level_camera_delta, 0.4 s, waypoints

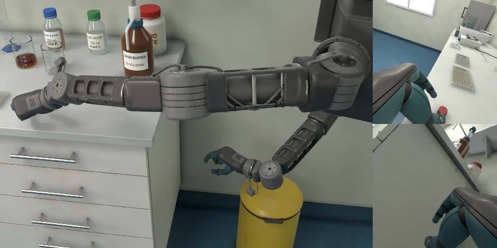R 74 1010 1135, -61 67 41, -56 -74 38, 16, tips 15 25 124, 16 69 125, 6 43 75, -10 40 66. L -447 689 1028, -28 68 68, 92 -1 39, 20, tips 15 -23 124, 15 -72 125, 6 -44 74, -10 -40 66. Base. Camera 1633, -1 59 81, 100 1 0

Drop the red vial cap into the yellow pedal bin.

R500500500500500500501t500500500i500500500m500500500r500500500 L487531516500500500502t500502500i500499500m500500500r500500500 B500500500
